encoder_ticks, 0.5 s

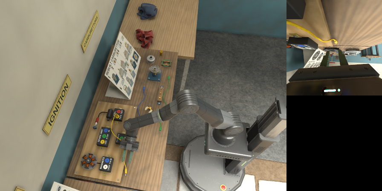R joints -15 53 62 62 60 71, 659 294 69, 7 82 -56, -99 0 -11, 28. Torso joints 411. Base. Camera 454 674 1420, 12 -53 -84, -98 -18 -3
1873,2654,2748,2755,2733,2856,28,411,0,0,2048

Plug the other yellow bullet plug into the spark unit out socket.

1866,2679,2720,2749,2762,2935,28,411,0,0,2048
